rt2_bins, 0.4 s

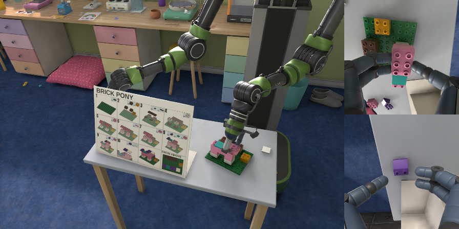R 443 -674 47, 0 0 -100, -2 100 0, 43, tips 0 -31 129, 12 29 131, -12 30 131. L 540 -117 89, -1 -1 -100, 94 -33 -1, 27, tips 0 22 129, 12 -21 130, -12 -22 130. Base. Camera 1244 -96 848, -72 -26 -65, -30 95 -5

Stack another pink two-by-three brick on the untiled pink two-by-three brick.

0 128 128 128 128 128 128 168 128 128 128 128 128 128 128 128 128 128 128 121 128 128 128 231 128 128 128 128 128 128 128 128 128 128 128 128
